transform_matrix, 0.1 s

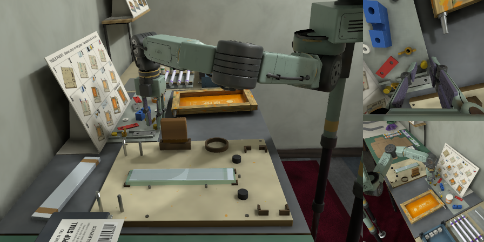R 711 -21 35, 0 1 -100, -96 27 0, 30. Base. Camera 529 888 454, 9 -90 -42, -100 -7 -7
matrix: -0.270 -0.963 -0.002 0.711 -0.963 0.270 0.005 -0.021 -0.004 0.003 -1.000 0.035; gripper: 0.030
base: 0.000 0.000 0.000

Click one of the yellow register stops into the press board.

matrix: -0.270 -0.963 -0.001 0.710 -0.963 0.270 0.004 -0.021 -0.004 0.002 -1.000 0.032
